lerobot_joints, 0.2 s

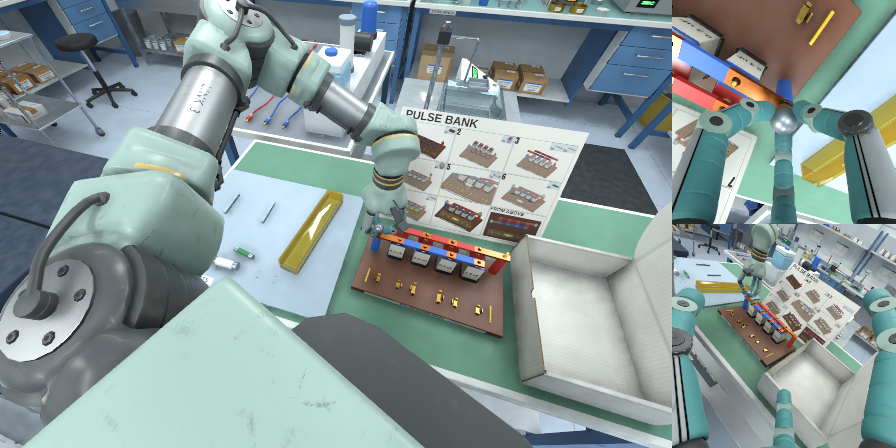R joints -12 32 58 140 -88 99 -143, 279 -277 332, 52 84 -12, 84 -53 -11, 142, tips 0 -82 147, 71 41 147, -71 41 147. L joints 105 39 -128 109 -106 69 -142, 465 223 108, 0 -1 -100, -99 13 0, 20, tips 0 18 147, 15 -9 146, -16 -10 147. Torso joints 452. Base. Head 39 51. Camera 84 46 632, 49 39 -78, 62 -78 0
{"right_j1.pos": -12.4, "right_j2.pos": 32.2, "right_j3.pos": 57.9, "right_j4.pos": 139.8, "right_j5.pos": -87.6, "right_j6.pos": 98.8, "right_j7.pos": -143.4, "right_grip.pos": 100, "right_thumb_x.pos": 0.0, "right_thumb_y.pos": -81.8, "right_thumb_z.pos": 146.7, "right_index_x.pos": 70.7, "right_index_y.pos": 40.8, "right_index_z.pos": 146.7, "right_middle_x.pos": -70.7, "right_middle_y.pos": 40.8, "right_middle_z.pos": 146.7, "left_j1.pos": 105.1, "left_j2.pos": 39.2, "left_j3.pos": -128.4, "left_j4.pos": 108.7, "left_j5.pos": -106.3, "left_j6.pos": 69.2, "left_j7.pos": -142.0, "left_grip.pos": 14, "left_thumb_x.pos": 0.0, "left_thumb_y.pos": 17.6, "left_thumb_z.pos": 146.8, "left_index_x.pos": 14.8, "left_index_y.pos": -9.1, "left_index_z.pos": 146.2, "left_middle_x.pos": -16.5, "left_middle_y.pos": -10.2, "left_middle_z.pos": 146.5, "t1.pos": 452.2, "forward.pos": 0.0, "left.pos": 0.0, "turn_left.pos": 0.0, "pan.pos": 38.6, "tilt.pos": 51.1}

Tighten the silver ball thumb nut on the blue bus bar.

{"right_j1.pos": -12.4, "right_j2.pos": 32.1, "right_j3.pos": 58.0, "right_j4.pos": 139.9, "right_j5.pos": -87.6, "right_j6.pos": 98.8, "right_j7.pos": -143.4, "right_grip.pos": 100, "right_thumb_x.pos": 0.0, "right_thumb_y.pos": -81.8, "right_thumb_z.pos": 146.7, "right_index_x.pos": 70.7, "right_index_y.pos": 40.8, "right_index_z.pos": 146.8, "right_middle_x.pos": -70.7, "right_middle_y.pos": 40.8, "right_middle_z.pos": 146.8, "left_j1.pos": 105.2, "left_j2.pos": 39.3, "left_j3.pos": -128.4, "left_j4.pos": 108.7, "left_j5.pos": -106.2, "left_j6.pos": 69.4, "left_j7.pos": -141.3, "left_grip.pos": 4, "left_thumb_x.pos": 0.0, "left_thumb_y.pos": 9.6, "left_thumb_z.pos": 143.8, "left_index_x.pos": 5.8, "left_index_y.pos": -3.1, "left_index_z.pos": 142.2, "left_middle_x.pos": -7.5, "left_middle_y.pos": -3.2, "left_middle_z.pos": 142.5, "t1.pos": 452.3, "forward.pos": 0.1, "left.pos": 0.1, "turn_left.pos": 0.0, "pan.pos": 38.6, "tilt.pos": 51.1}
